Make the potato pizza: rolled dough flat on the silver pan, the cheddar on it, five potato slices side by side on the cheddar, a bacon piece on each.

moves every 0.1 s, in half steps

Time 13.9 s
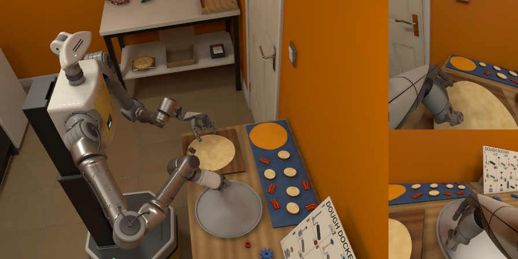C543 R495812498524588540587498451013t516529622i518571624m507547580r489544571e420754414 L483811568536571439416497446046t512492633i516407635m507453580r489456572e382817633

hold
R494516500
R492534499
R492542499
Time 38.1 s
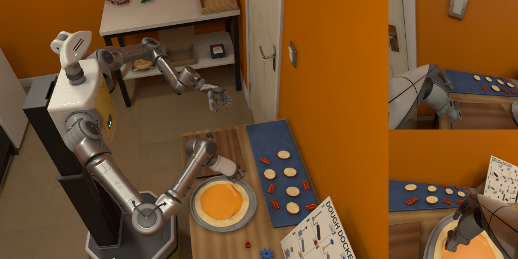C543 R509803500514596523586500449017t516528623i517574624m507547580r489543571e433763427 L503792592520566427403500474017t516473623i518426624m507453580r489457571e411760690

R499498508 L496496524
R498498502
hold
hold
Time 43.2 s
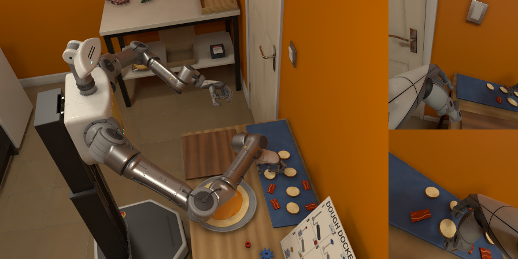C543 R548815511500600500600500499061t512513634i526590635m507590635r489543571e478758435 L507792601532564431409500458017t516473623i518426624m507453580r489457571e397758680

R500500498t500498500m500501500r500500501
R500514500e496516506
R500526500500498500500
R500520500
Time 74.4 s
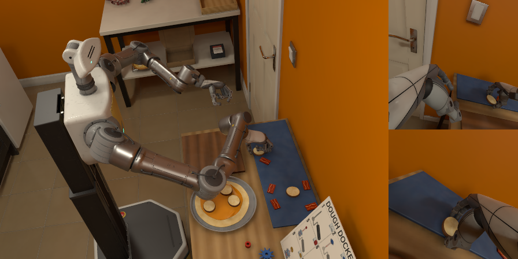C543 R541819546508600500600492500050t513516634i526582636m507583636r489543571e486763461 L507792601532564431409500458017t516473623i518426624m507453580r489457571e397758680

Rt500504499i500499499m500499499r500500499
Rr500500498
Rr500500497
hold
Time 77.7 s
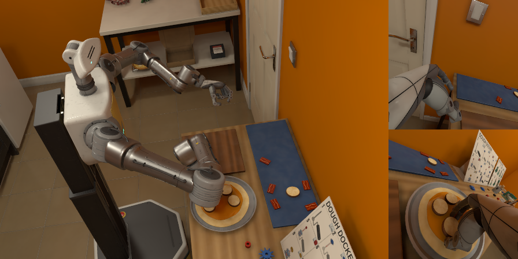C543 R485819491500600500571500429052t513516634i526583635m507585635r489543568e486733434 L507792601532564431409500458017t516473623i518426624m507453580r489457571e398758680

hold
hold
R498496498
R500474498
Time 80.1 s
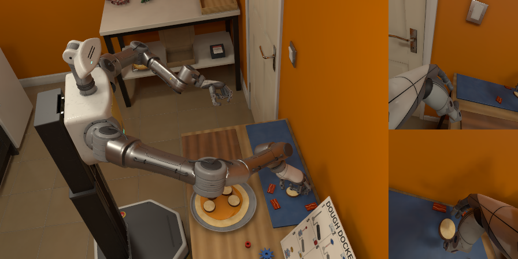C543 R569815486500600500593500464063t512511634i526590635m507591635r489543571e488726439 L507792601532565431409500458017t516473623i518426624m507453580r489457571e397758680

R498526500
R498522500500498500500
hold
hold
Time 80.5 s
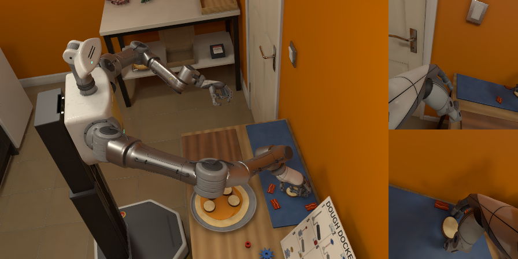C543 R569819486500600500594500465063t512511634i526590635m507591635r489543571e489728439 L507792601532565431409500458017t516473623i518426624m507453580r489457571e397758680

Rt500502500i500498500m500498500
Rt501506500i500494500m500495500
Rt501509500i500491500m500492500
Rt502510500i500489500m500490500
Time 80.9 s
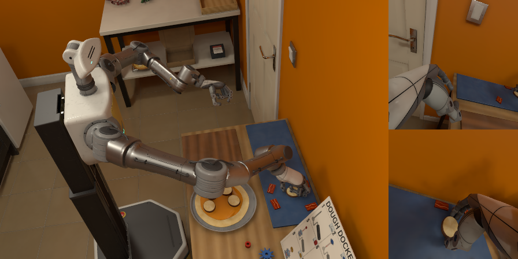C543 R569819486500600500594500465051t513517634i526584635m507584635r489543571e488728439 L507792601532565431409500458017t516473623i518426624m507453580r489457571e397758680

Rt500501500i500500501m500497500
Rt500502500i499499500r500500499
R494500504t500503500r500500498
R486500523
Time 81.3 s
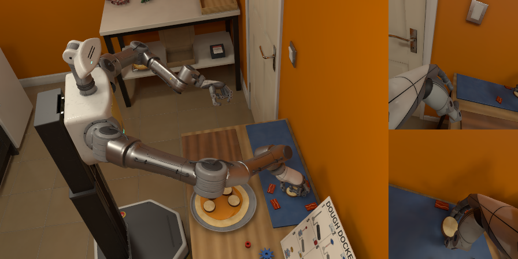C543 R568819487500600500594500465051t513517634i525584635m507583635r489544570e489728439 L507792601532565431409500458017t516473623i518426624m507453580r489457571e397758680

R477498544500498500500i500498500r500500498
R468498556500494500500
R462498557498490500500
R456500553500488500500
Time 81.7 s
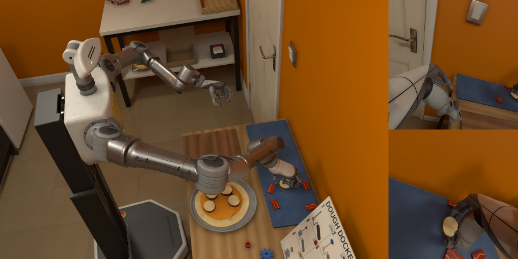C543 R562818498501600500595499470050t513517634i526584635m507584635r489544568e490727442 L507792601532564431409500458017t516473623i518426624m507453580r489457571e397758680

R451500548500488500500e505494512
R445500538500486500500e502490504
R438500530500486502500
R439500520500486502500
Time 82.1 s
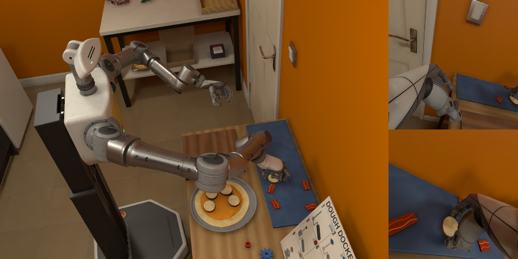C543 R552819505501600500598499478050t513517634i526584635m507584635r489544568e490725443 L507792601532564431409500458017t516473623i518426624m507453580r489457571e398758680

R445500514500488502500
R464500507t500501500i500499500m500501500
Rt499497500i500503500m500504500r500500502
Rt499495500i500506500m500506500r500500503
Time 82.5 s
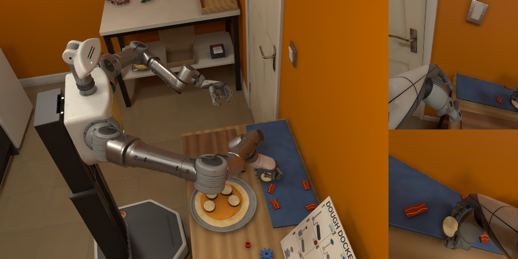C543 R545819507500600500599500483054t513516634i526586636m507586635r489543569e489725441 L507792601532564431409500458017t516473623i518426624m507453580r489457571e398758680

Rt499495500m500505500
hold
Rm500502500
hold
R498498498500498498500
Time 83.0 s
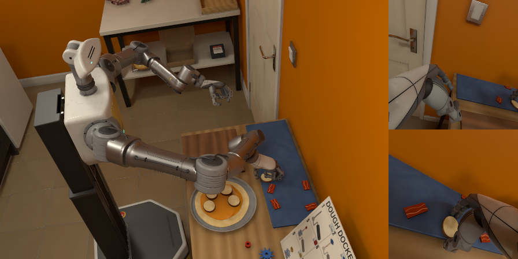C543 R545819507500600500599500483062t512512634i526590636m507591635r489544571e489725441 L507792601532564431409500458017t516473623i518426624m507453580r489457571e398758680

R496502498499498492500
R494504500497500488500
R496504502497500488500
R498502500t500502500i500498500m500498500
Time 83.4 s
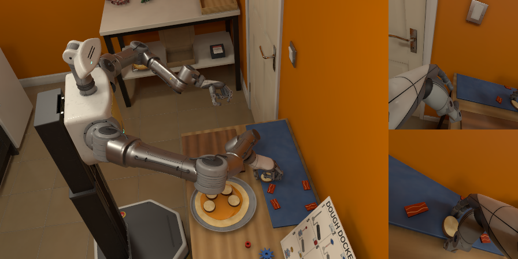C543 R545820507506600499598494484063t512511634i526590636m507591635r489544571e489726441 L507792601532564431409500458017t516473623i518426624m507453580r489457571e398758680

R494500500t501505500i500495500m500495500
R492500499t501508500i500492500m500492500
R492500499t502510500i500489500m500490500
R492500499t502510500i500488500m500489500
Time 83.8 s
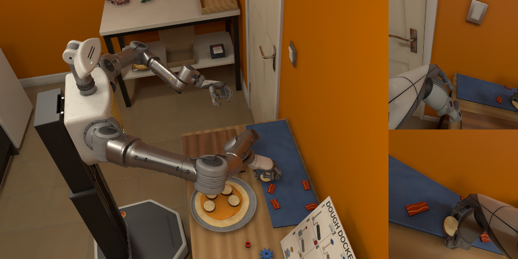C543 R544819507508600499598492484050t513517634i526584636m507583635r489544571e489726441 L507792601532564431409500458017t516473623i518426624m507453580r489457571e398758680

Rt501507500i500492500m500490500
Rt500504499i499497499m500498499r500500499
Rt501506499i499497499m500498499r500500498
hold
Rr500500498
hold
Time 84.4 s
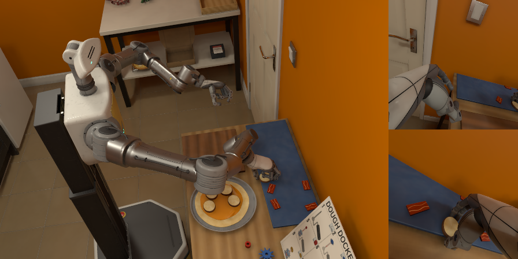C543 R544819507507600499598492484049t513516634i526582636m507581635r489544569e489726441 L507792601532564431409500458017t516473623i518426624m507453580r489457571e398758680

R498498498
R496480496500502500500
R489460493502506500500
R472458478502516500500
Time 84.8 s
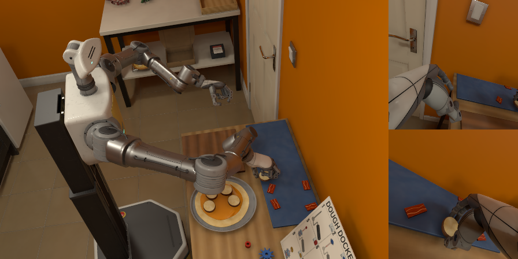C543 R543815507508600499598492481049t513516634i526582636m507581635r489544568e489723440 L507792601532564431409500458017t516473623i518426624m507453580r489457571e398758680

R453472461502528502500
R440488450500534504500
R438496448500536504500
R438498448500536504500
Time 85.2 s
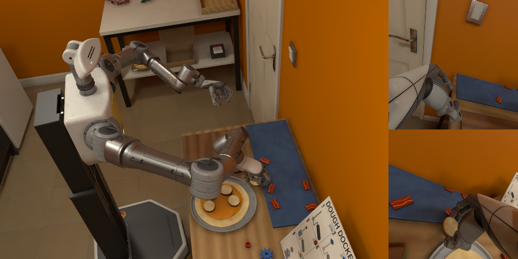C543 R531812497506600499591494459049t513516634i526582636m507581635r489544568e486721434 L507792601532564431409500458017t516473623i518426624m507453580r489457571e397758680

R438498446502538504500
R436498446502538504500
R436498446500538504500
R436498448500536504500
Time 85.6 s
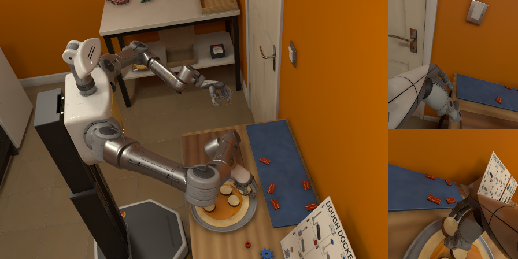C543 R518812486504600499577497436049t513516634i526582636m507581635r489544568e483722428 L507792601532564431409500458017t516473623i518426624m507453580r489457571e398758680

R436498448500536504500
R436498446500538504500
R436498446500538504500
R438498446500538504500
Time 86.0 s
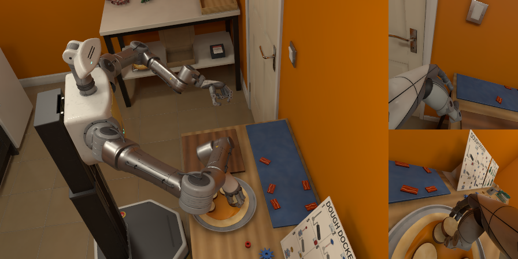C543 R506811476502600500558499419049t513516634i526582636m507581635r489544568e479722422 L507792601532564431409500458017t516473623i518426624m507453580r489457571e398758680

R440502448500536504500
R451512461500528504500
R466524474500518502500
R483532487500510502500
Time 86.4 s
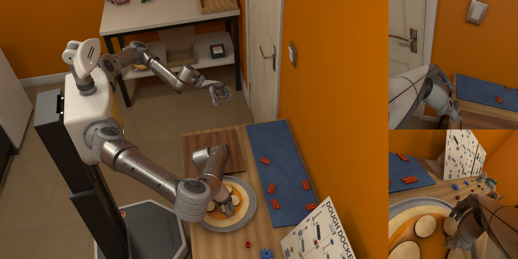C543 R497815469501600500543500410049t513517634i526582636m507581635r489544568e475724417 L507792601532565431409500458017t516473623i518426624m507453580r489457571e398758680

R494534494
R498522498
hold
hold
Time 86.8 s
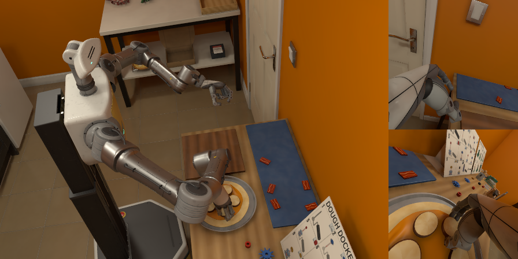C543 R497819468500600500542500409049t513517634i526582636m507581635r489544568e475727418 L507792601532565431409500458017t516473623i518426624m507453580r489457571e398758680

R496498500
hold
Rt500504500i499499500m500500499
Rt500499500i500504500m500504500r500500502
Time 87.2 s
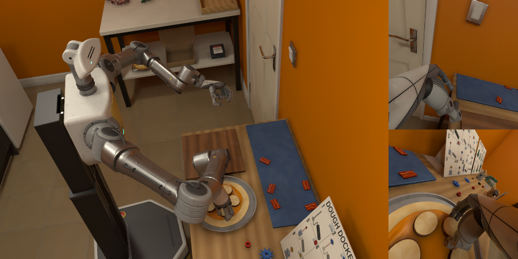C543 R497819468500600500542500409050t513516634i526583636m507582635r489544568e475727418 L507792601532565431409500458017t516473623i518426624m507453580r489457571e398758680

Rt500497500i500506500m500507500r500500503
Rt500497499i500506499m500506500
Ri500503500
Rt500499500m500501500
hold
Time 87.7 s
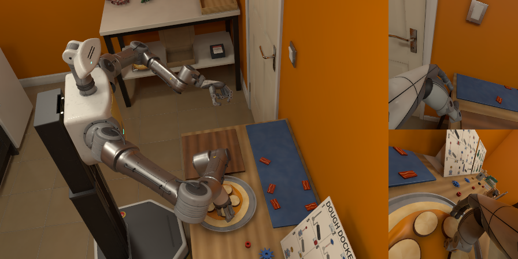C543 R497819468500600500542500409060t512513634i526589636m507589635r489544571e475727418 L507792601532565431409500458017t516473623i518426624m507453580r489457571e398758680

R500494500
R500474500
R504454504502496498500e498468496
R527454520509484489500e498462494
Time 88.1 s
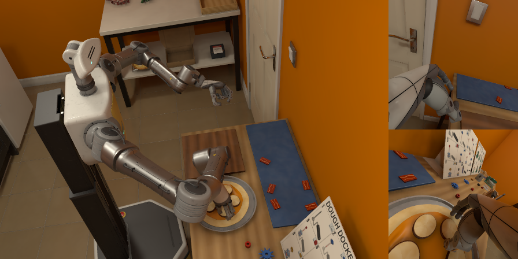C543 R498814469500600501543501410060t512513634i526589636m507589635r489544571e475724417 L507792601532565431409500458017t516473623i518426624m507453580r489457571e398758680

R557466538517468483500
R578480549523458478500
R588488554526452474500
R592492556528450472500
